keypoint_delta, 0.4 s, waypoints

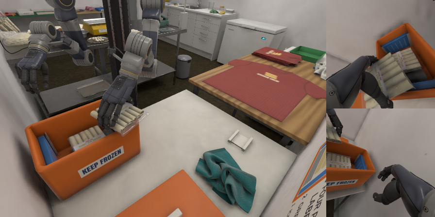R -450 344 530, 0 96 -30, 1 -30 -96, 46, tips 15 17 124, 24 77 125, 6 77 125, -10 40 66, -22 39 59. L -141 372 430, 1 100 2, 56 -2 83, 96, tips 15 22 118, 22 -116 119, 4 -114 121, -12 -115 117, -29 -105 102. Base. Camera 597, 3 62 78, 100 -5 0

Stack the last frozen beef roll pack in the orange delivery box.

R500500500t500500500i500500500m500501500r500500500l500500499 L409508487518501484483500513t497486504i500509504m501508501r500506502l500500501 B500500500
